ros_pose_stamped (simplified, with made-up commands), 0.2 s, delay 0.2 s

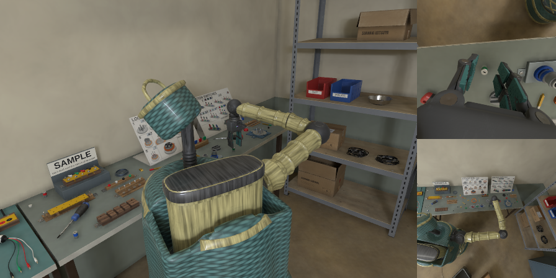R 647 -511 61, 0 1 -100, 0 100 1, 44. Base. Camera -663 253 735, 84 -38 -39, -43 -90 -6
pose: {position: {x: 0.6466, y: -0.5113, z: 0.0613}, orientation: {x: 0.000, y: -1.000, z: -0.004, w: 0.001}}
gripper: {position: 0.0437}
base: {forward: 0.0000, left: 0.0000, turn_left: 0.000}

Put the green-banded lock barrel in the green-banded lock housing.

pose: {position: {x: 0.6466, y: -0.5110, z: 0.0567}, orientation: {x: 0.000, y: -1.000, z: -0.002, w: 0.001}}
base: {forward: -0.0001, left: 0.0000, turn_left: 0.000}
